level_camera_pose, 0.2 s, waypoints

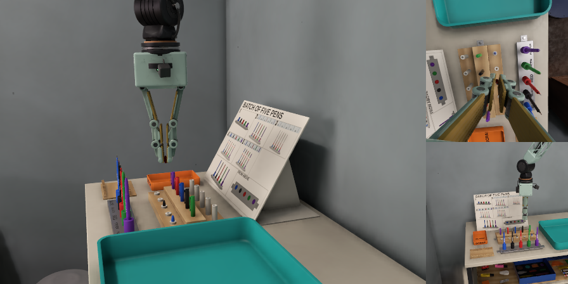R -120 236 979, 0 100 1, -100 0 -6, 7. Camera 1223, 0 21 98, 100 1 0
R470559495500600501400500494007

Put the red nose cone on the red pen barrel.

R468556495500600500406500465007
